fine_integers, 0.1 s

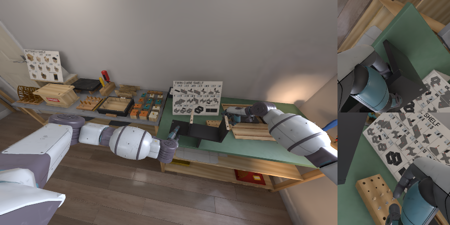R 742 -323 116, 4 3 -100, 75 66 4, 6, tips 24 39 133, 27 75 135, 8 55 93. L 596 32 125, 97 -26 0, 0 -1 100, 10, tips 21 -40 154, 30 -70 155, 5 -70 155. Base. Camera 131 14 754, 70 12 -71, 17 -99 0
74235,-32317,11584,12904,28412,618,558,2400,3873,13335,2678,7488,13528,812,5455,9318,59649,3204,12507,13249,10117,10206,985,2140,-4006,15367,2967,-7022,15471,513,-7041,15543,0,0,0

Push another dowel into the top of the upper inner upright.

74495,-29019,9087,12151,28687,764,0,2452,4319,13162,2725,7147,13382,811,5456,9225,59688,3160,12542,13234,10118,10202,0,2251,-5596,14919,2909,-6106,15122,546,-6347,15247,-4,-3,-3
